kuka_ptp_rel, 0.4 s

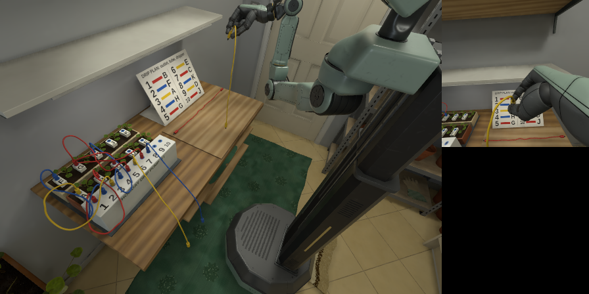R joints 53 56 118 67 -113 40, 553 -239 1300, 39 58 -72, 92 -32 24, 2, tips 19 41 148, 22 70 150, 8 54 77, -14 51 68. Torso joints 569. Base. Camera 156 674 1613, 27 -64 -72, -88 -46 9

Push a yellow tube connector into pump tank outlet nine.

PTP_REL {A1 -0.75, A2 -0.13, A3 -0.70, A4 -1.05, A5 0.09, A6 -0.71}
GRIP(0.0)
SET_base({forward -85.9, left 0.0, turn_left -0.09})
